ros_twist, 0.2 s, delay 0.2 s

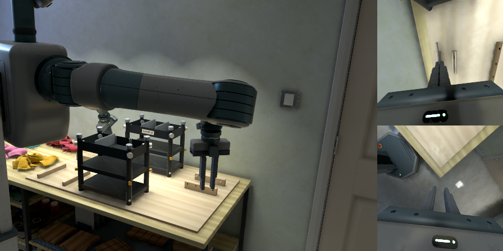R 464 -417 1015, 0 0 -100, 82 -57 0, 25. L 754 535 869, 33 11 -94, -89 -29 -35, 2. Base. Camera -390 -1040 1511, 74 62 -26, 66 -75 5

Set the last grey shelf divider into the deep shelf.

right_twist: {linear: {x: -0.002, y: 0.000, z: 0.001}, angular: {x: 0.00, y: 0.00, z: 0.00}}
right_gripper: {position: 0.025}
left_twist: {linear: {x: -0.163, y: -0.123, z: 0.188}, angular: {x: -0.12, y: 0.03, z: 0.26}}
left_gripper: {position: 0.000}
cmd_vel: {linear: {x: 0.000, y: 0.000}, angular: {z: 0.00}}
